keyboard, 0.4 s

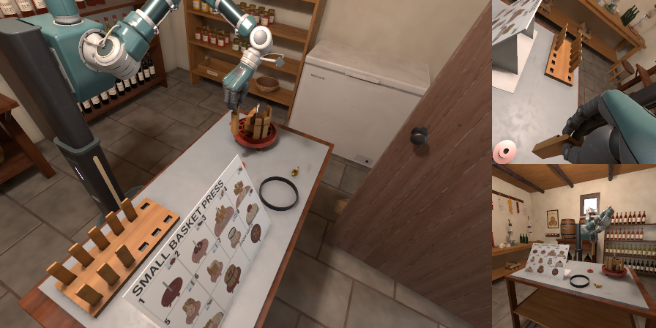R 4 459 713, -2 100 0, -72 -2 -70, 6, tips 15 35 124, 24 56 125, 7 55 125, -10 42 56, -22 42 51. Base. Camera 1549, 6 72 69, 100 -8 0

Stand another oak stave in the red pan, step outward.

> d51 r23 w84 q15 x6
